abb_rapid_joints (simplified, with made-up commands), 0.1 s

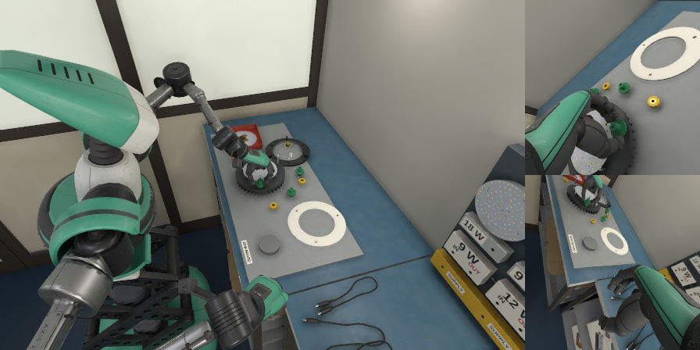R joints 101 116 -75 126 120 -68 -36, 360 -380 956, 1 0 -100, 72 70 1, 47, tips 15 16 125, 24 77 125, 6 78 125, -10 40 66, -21 39 59. L joints 121 48 -111 128 57 -72 86, 491 101 871, 1 1 -100, -100 1 -1, 31, tips 15 -24 125, 24 -70 126, 6 -70 126, -10 -42 61, -22 -40 55. Torso joints 167. Base. Camera 296 -664 1605, 19 72 -67, 96 -27 -1
T_ROB_R: MoveAbsJ [100.5,116.2,-74.7,126.1,119.6,-68.5,-35.9], v10, fine, tool0;
T_ROB_R: g_MoveTo 47.0;
T_ROB_R: Set_thumb [15.0,15.6,124.6];
T_ROB_R: Set_index [23.8,77.5,125.3];
T_ROB_R: Set_middle [6.5,77.6,125.3];
T_ROB_R: Set_ring [-9.7,40.4,65.9];
T_ROB_R: Set_little [-21.3,39.0,59.2];
T_ROB_L: MoveAbsJ [121.5,48.4,-110.8,127.8,56.8,-71.6,86.4], v10, fine, tool0;
T_ROB_L: g_MoveTo 31.4;
T_ROB_L: Set_thumb [14.8,-23.7,124.5];
T_ROB_L: Set_index [23.9,-70.3,125.6];
T_ROB_L: Set_middle [6.1,-70.0,125.7];
T_ROB_L: Set_ring [-10.0,-41.5,60.9];
T_ROB_L: Set_little [-21.7,-39.7,55.5];
Set_torso [167.3];
Set_base [0.0,0.0,0.0];

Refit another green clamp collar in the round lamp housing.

T_ROB_R: g_MoveTo 47.2;
T_ROB_R: Set_thumb [15.1,15.3,124.6];
T_ROB_R: Set_index [23.8,76.9,125.2];
T_ROB_R: Set_middle [6.4,77.7,125.3];
T_ROB_R: Set_ring [-9.8,40.4,65.6];
T_ROB_R: Set_little [-20.7,39.0,59.0];
T_ROB_L: g_MoveTo 32.4;
T_ROB_L: Set_thumb [14.9,-22.7,124.5];
T_ROB_L: Set_index [23.9,-70.7,125.6];
T_ROB_L: Set_middle [6.0,-70.4,125.7];
T_ROB_L: Set_ring [-10.0,-41.2,62.4];
T_ROB_L: Set_little [-20.7,-38.7,59.5];
